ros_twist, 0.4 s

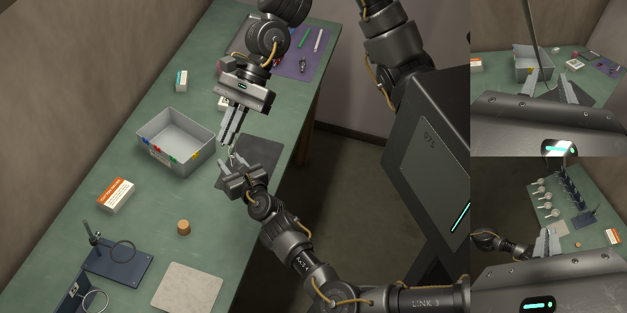R 491 -210 454, 55 49 -68, 67 -75 0, 5. L 438 -388 155, 19 -97 -17, -98 -20 0, 38. Camera 649 418 1169, -18 -62 -77, -96 28 0

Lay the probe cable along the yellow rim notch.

right_twist: {linear: {x: 0.000, y: 0.000, z: 0.000}, angular: {x: 0.00, y: 0.00, z: 0.00}}
right_gripper: {position: 0.004}
left_twist: {linear: {x: 0.001, y: 0.001, z: 0.001}, angular: {x: 0.00, y: 0.00, z: 0.00}}
left_gripper: {position: 0.032}
